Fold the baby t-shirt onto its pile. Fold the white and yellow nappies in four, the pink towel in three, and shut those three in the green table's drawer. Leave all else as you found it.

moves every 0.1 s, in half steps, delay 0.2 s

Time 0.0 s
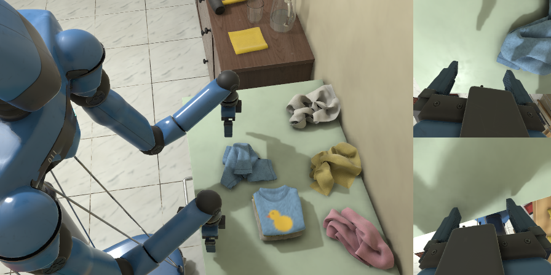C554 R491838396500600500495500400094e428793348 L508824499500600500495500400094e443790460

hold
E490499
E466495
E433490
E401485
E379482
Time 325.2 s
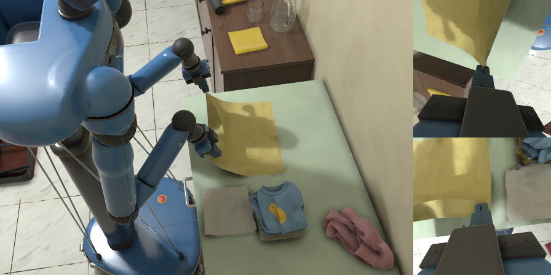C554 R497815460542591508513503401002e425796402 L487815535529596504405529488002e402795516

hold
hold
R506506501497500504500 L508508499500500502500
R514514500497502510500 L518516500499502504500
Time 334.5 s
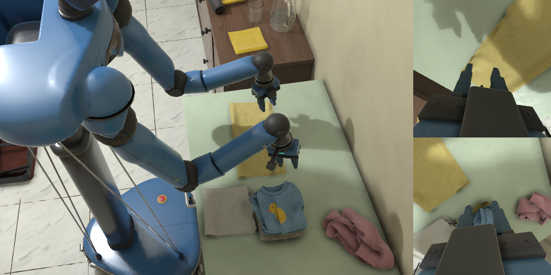C554 R556812446525597504593477471039e472790424 L546827522513599498415510449039e461789522

R502494484490468497500 L481494463496478499500
R502494486490468497500 L481496463496478499500
R502496486490468497500 L483498463496478499500
R502498488492468499500 L484498466496480499500
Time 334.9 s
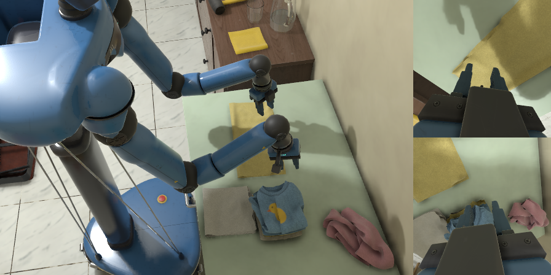C554 R557811444527596503596474491039e472790424 L543826516514599497423509437039e459790520

R501498490492468499500 L482500465496480501500
R502500488490468499500 L483502463498480502500
R500500488490468499500 L481504457498480502500
R500500488490468499500 L480504453497480504500
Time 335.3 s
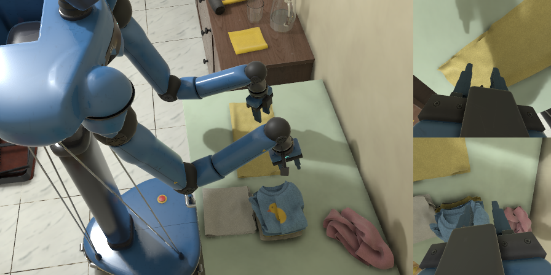C554 R557810441527596504594473520039e472790422 L539826507514599497435507424039e455792517

R500500488490468499500 L480506451497478504500
R502500488492468499500 L479508449497478504500
R502498488492466499500 L479510447497478506500
R500498488490466499500 L479510447497478506500
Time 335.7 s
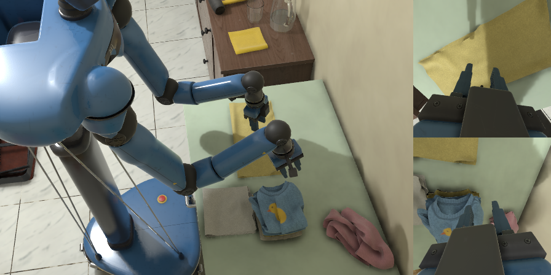C554 R557810439527596503587474541039e472790422 L535827497513599498447505415039e453792515

R500500488490466499500 L477510444497478506500
R499500490490466499500 L475510442499478506500
R499498490490468499500 L477510443499478506500
R499498490490468499500 L479512445499478506500
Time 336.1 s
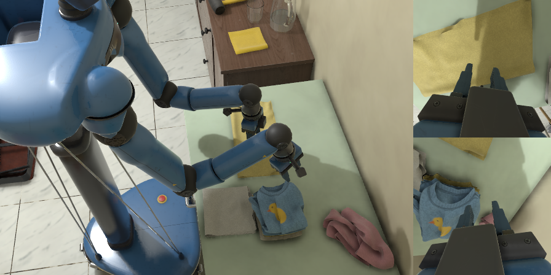C554 R558810436527596504573477564039e472790421 L530829485509600498462502407039e452792511

R499500490490466499500 L479512445499476506500
R499500490490466497500 L479512447499476504500
R499500490490466497500 L481510449499478504500
R499498490490466499500 L480510451499478504500
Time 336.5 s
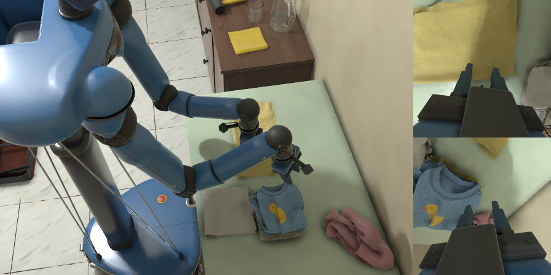C554 R557810434527596503551482584039e471791420 L525832471505600500482501402039e452792506

R499498492490466499500 L482510455499476504500
R501500492492466499500 L483508457499476504500
R501500494492466499500 L485506462499478504500
R501498494490470499500 L488506468499480504500
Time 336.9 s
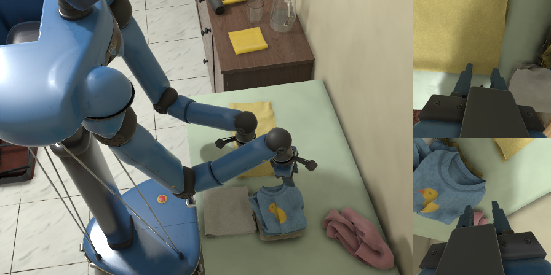C554 R557810432528596504530488595039e471791419 L521834462502600500497500400039e453791503

R499500496494482499500 L492504483500488502500
hold
hold
L500500500498500500500
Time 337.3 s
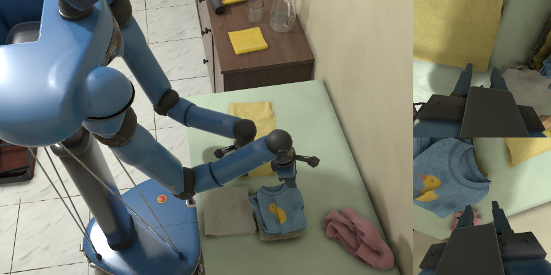C554 R557810431527596504512493599039e471791419 L519836457500600501509501400039e454790500

R500498500
L500502500500500500500
L498510500502500500500
L496522497504502501500
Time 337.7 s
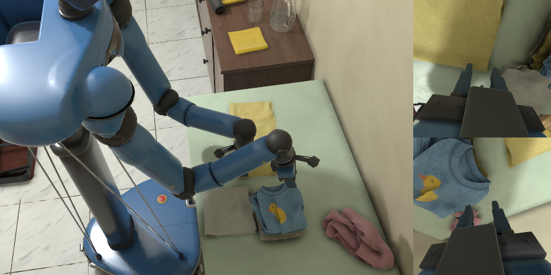C554 R557810431527596504512493599039e471791419 L519836457500600500509500400039e453790500

L496526497
L496524499502502500500
L498514500502502500500
hold
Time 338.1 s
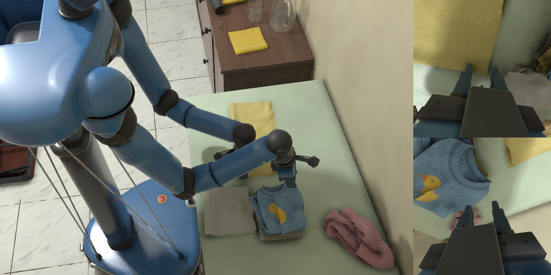C554 R557810431527596504513493599039e471791419 L519841457500600502508502400039e453790500

hold
hold
L500508502
L500514502
L500512500
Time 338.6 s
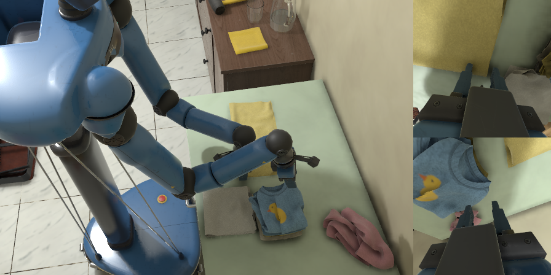C554 R557810431527596504513493599039e471791419 L518841456499600503507503400039e453790500

L498508500
L498504500
L500504500
hold
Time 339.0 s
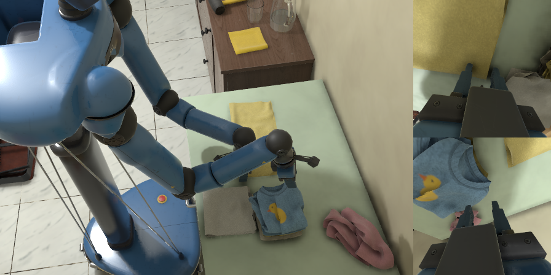C554 R557810431527596504513493599039e471791419 L519844457500600503508503400039e453790500

L500504502500500500492
L499504504
L499504508500500500484
L499504510
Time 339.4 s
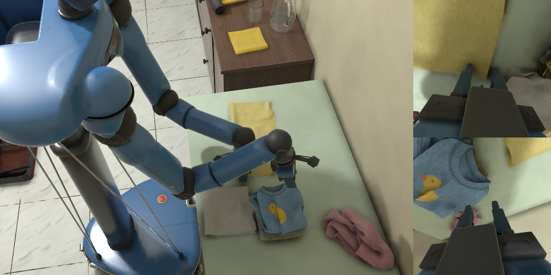C554 R557810431527596504513492599039e471791419 L519844457500600503507503400039e453790500

L497504510500500500483
L497504510
L499504508500500502493
L499504510
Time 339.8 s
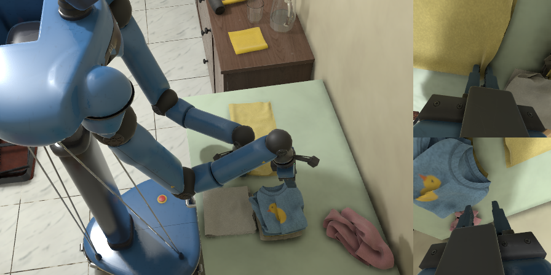C554 R557810431527596504513493599039e471791419 L518844459500600503507503400014e452791501

L499504508
L499504510
hold
L497504506
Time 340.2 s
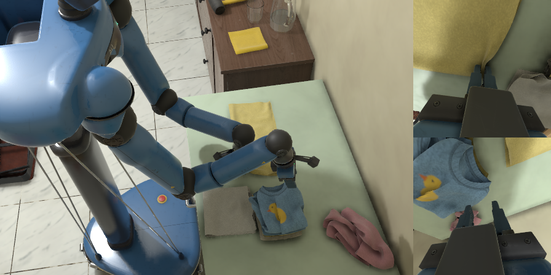C554 R557810430527596504513492599039e471791419 L518844460500600503507503400009e452791502

hold
hold
hold
hold
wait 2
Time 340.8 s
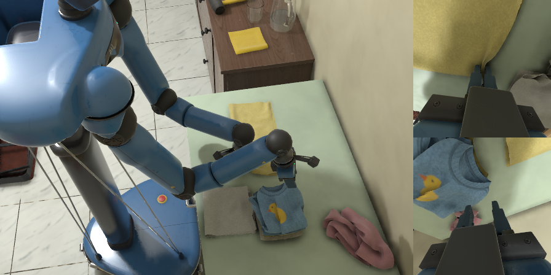C554 R557810431527596504513493599039e471791419 L518844461500600503507503400009e451791502

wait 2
R497504520498496502500 L500502502490500499500
R492508541497494504500 L500500502482500498500
R491508553497492506500 L497498504478500497500
R491508555497492506500 L499496504474500497500
R491512555497492506500 L500496502474500497500
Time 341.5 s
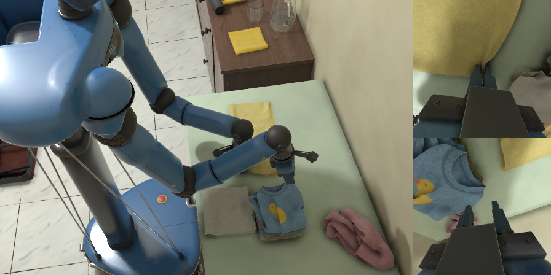C554 R556811436525597503510494599039e471791420 L518844461501600494507494400009e450792504

R489516555497492508500 L500496500474498497500
R488526557499492510500 L500496500474500497500
R490534557500492512500 L500496500474500497500
R491542551500490514500 L500496502476500497500
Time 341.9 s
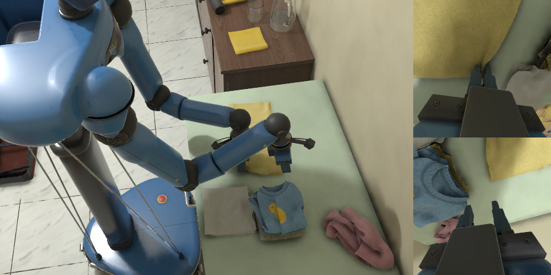C554 R554816450519598503503497600039e473789426 L518843461504596473507473404009e444795511

R492548541500492514500 L500498502480500497495
R495546526501494510500
R497540510499496508500
R497538504499496508500 L500500498500500500500
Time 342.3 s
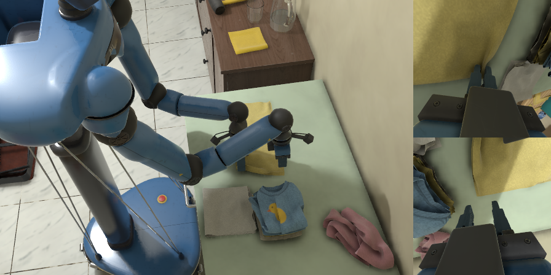C554 R553824459510599503498497600039e475788429 L518842462505591460506460409009e441796514

R498538502501498508500
R500536502501498506500
R500532502499498506500
R500528502499498504500 L498500502500500500490
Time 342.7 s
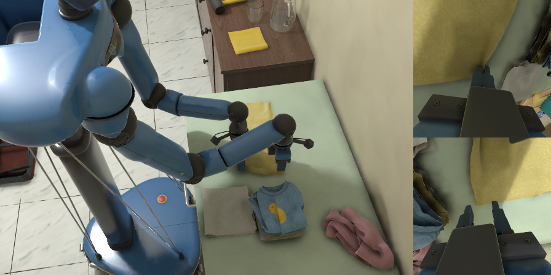C554 R552834460503600503495497600039e477787430 L518842461505591460506459409003e441796514

R500524502499498504500
hold
R500502500
hold
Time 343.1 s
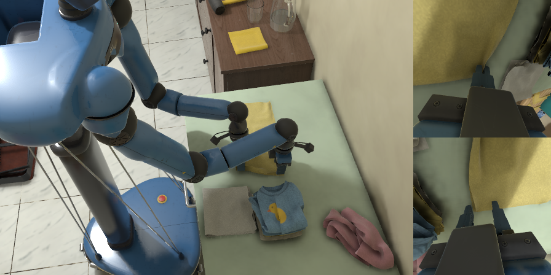C554 R552839460500600502494498600039e478786430 L518842462505591460507459409003e440796514

hold
R500504498500502500504
R500508498500506500506
R501508496500508500500
R503508496500506500500
hold
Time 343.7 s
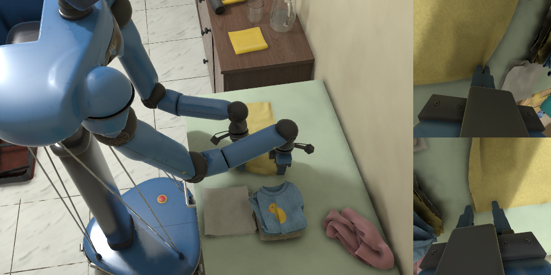C554 R552840460500600502497498600043e478786430 L518842462505591460507459409003e440796514

hold
hold
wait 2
R500508500
R500514500
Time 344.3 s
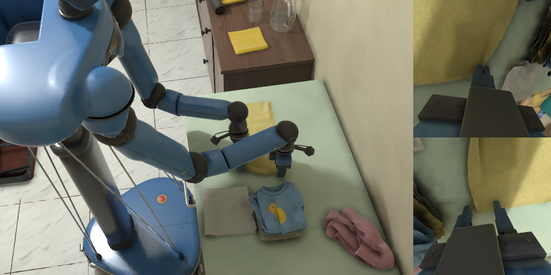C554 R553841460500600502499498600045e478786430 L518842462505591460507459409003e440796514

R498512500
R500508500
hold
R498504500500502500497
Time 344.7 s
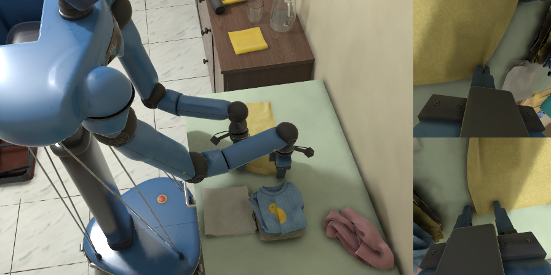C554 R553844460500600502499498600045e478786430 L518842462505591460507459409003e440796514

R498504502
R500504502500500500490
R499504504
R499504508500500502480
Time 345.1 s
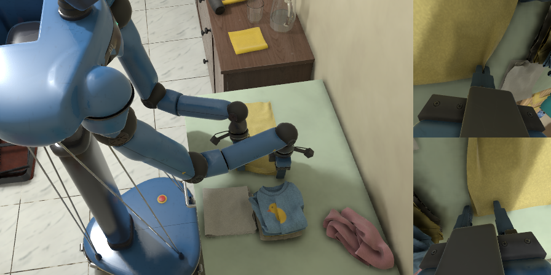C554 R553844460500600503500497600045e478786430 L518842462505591460506459409003e440796514

R499504508
R499504508500500500490
R499504510
R499504510498500500492
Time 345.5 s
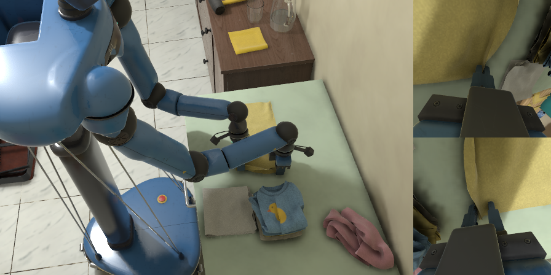C554 R553844461500600503500497600025e479786431 L518842462505591460506459409003e440796514

R498504512
R498504512500500502500
R499504510
R499504508
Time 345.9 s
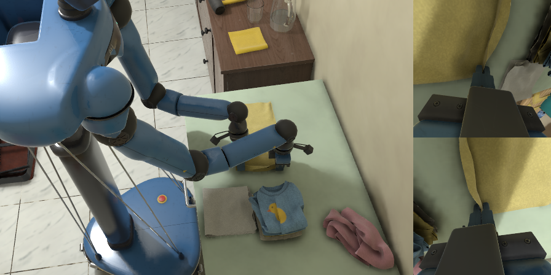C554 R553844463500600503499497600006e479785432 L518842462505591460506459409003e440796514

hold
hold
hold
hold
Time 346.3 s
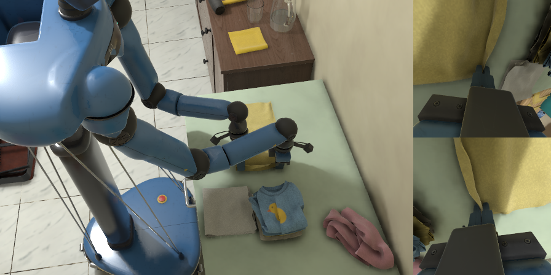C554 R553844465500600503500497600006e479785432 L518842462505591460506459409003e440796514

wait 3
R499482506501502496500 L503480510503504496500
R500460512501506492500 L503460523503508490500
R500444516502508488495 L502450531504510488500
R500438516500508488500 L502448533506510489500
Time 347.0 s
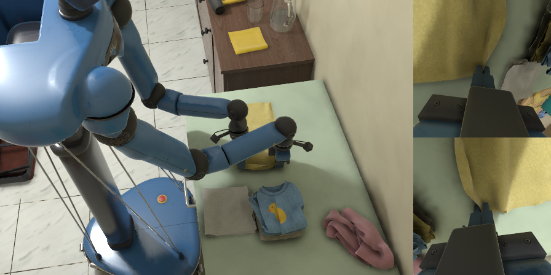C554 R553840466503600503502497600005e478786432 L518838464507592461502460408003e440796514

R502438514500508488500 L502446533506510489500
R502442512502508488500 L504448533508510489500
R503446510504512486500 L507450535508512485500
R503448508506516485500 L509450536509514481500
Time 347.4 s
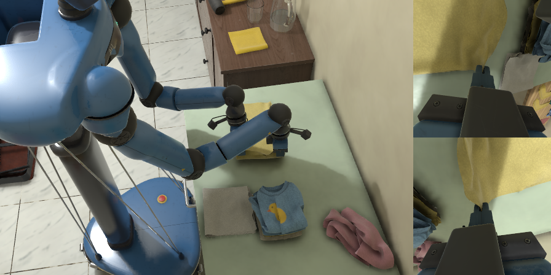C554 R553826469513599503507496600002e476787433 L519826471513592464492465407003e439796516

R503448506506520483500 L509450538511514479500
R503448506508522483500 L509448541513516478500
R503448506510526483500 L511448542515518476500
R503450506512528483500 L513450540515518476500
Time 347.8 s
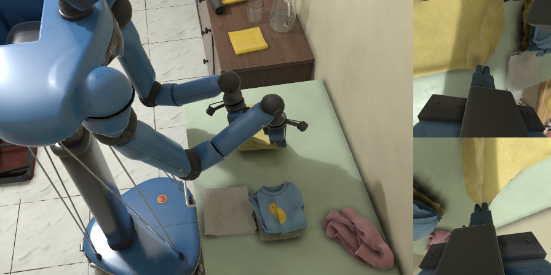C554 R554815471526596506521489597002e473788433 L521815480524592469476474406003e438797517

R503452504514528484500 L515450536517518476500
R503452504514528484500 L514452530519520476500
R504452503514526484500 L515452524519520476500
R504454501514526486500 L516452516519518478500
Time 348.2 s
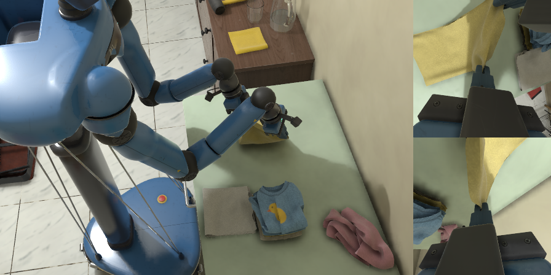C554 R555804472539592508539475589002e471789433 L524804488537590476460492409003e438796517

R502456498514524488500 L517454510519518480500
R503458496513522490500 L517458506520518483500
R501460494515522490500 L520460505522518483500
R499460490515522492500 L520460503522518483500
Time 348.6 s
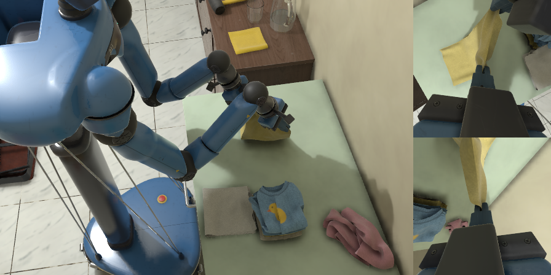C554 R555794472549586510551462577002e470789433 L528794491547587483447512416003e442796516

R498462486515522492500 L518462502522518483500
R498462486515522492500 L520462503522516485500
R496462483517520494500 L520462503524516485500
R497462479517520494500 L520460503524518485500
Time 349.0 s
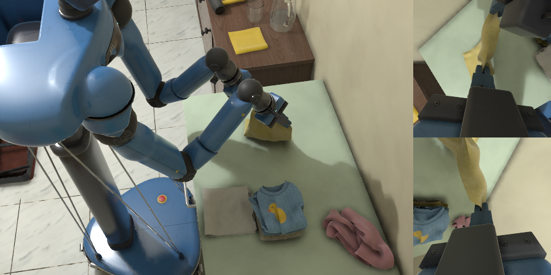C554 R555786469556582511559451564002e469790433 L532787491555583490440531426003e445795514

R497462477515520494500 L520462503524518487500
R497462479515518492500 L520462503524516487500
R497460479517518492500 L518460500524516487500
R497458477517518492500 L516456500524516489500
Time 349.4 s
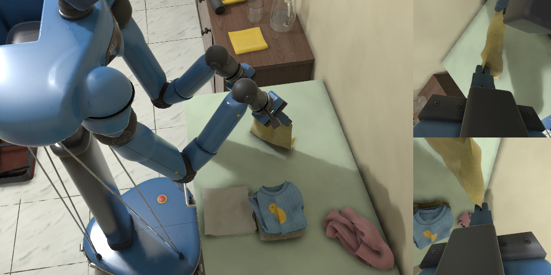C554 R554778465562578512565441548002e469790432 L536778492562578497435549441003e450793511

R497454475515518492500 L517454496522514489500
R497452473515516492500 L520452489522514489500
R496448469515516490500 L521448479522514489500
R497446465513516490500 L522446473522512489500
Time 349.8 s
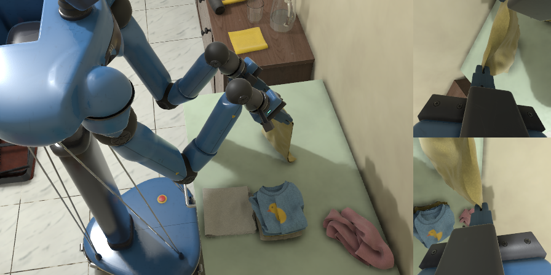C554 R553767459569572513566431530002e471789431 L541767491570572503435565461003e457790507

R495446463513514490500 L520446468522512489500
R497450465515514492500 L520448468522514489500
R496454469515514492500 L518454472519514490500
R497462475513512494500 L513462478517512492500
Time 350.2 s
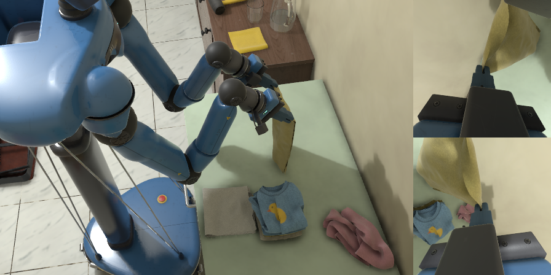C554 R552755451575565512563424514002e474788430 L545756485576565507438575479003e463785500

R498478486508508497500 L508478487511506495500
L503494496504502499500
hold
hold
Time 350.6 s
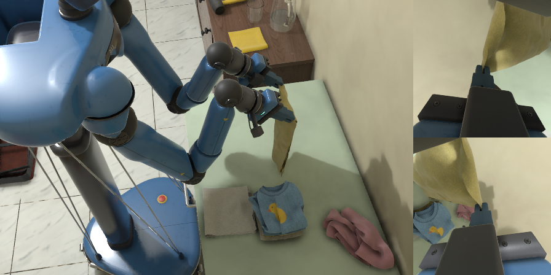C554 R552750448578562512562422505002e476787429 L547750481578562508439579489003e466783497

hold
R500496500 L500496500
R500486500e498486500 L500484500e500486500
R500470500e496470497 L500468500e500468500
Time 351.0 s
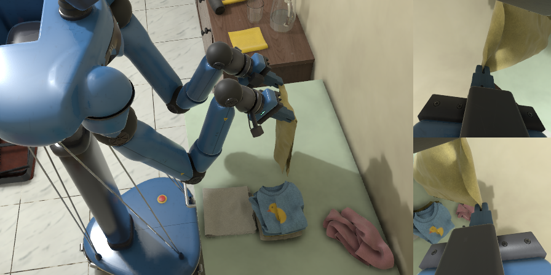C554 R552750448578562512562422505002e476787430 L547751481578562508439579489003e466783497

R498456500e498458500 L498456500e500458500
R498452500e502456500 L498454500e502456498
R498458500e498460500 L498458500e500458500
R500472500e492470497 L500472500e496470501
